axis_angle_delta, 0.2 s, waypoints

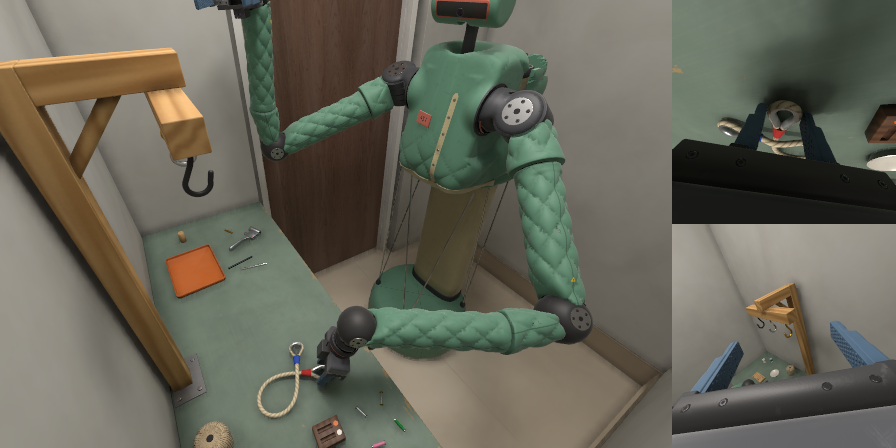R 722 -244 779, 73 68 -7, 68 -73 -5, 110. L 825 300 24, 32 -22 -92, 56 83 0, 43. Camera 1039 657 823, -46 -64 -61, -81 59 0

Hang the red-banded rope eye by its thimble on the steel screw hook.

right position: 0.0 0.0 0.0; rotation: 0.58 -0.81 0.06 0.1
left position: 0.1 -0.2 2.9; rotation: 0.63 -0.46 -0.63 0.8; gripper: 3.3
